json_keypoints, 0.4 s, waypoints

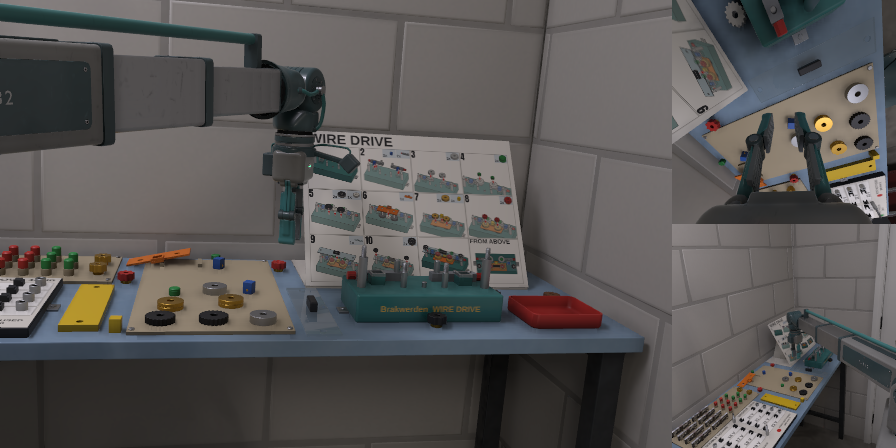R 667 -456 106, 0 -1 -100, -92 38 0, 27. Base. Camera -416 -306 331, 96 -20 -19, -19 -98 6
{"arm": {"points": [667.1, -455.7, 225.5, 688.7, -465.5, 105.5, 644.9, -447.4, 105.5]}, "base": [0.0, 0.0, 0.000]}

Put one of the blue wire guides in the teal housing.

{"arm": {"points": [676.0, -396.2, 187.6, 697.0, -407.9, 67.7, 655.2, -385.6, 67.5]}}
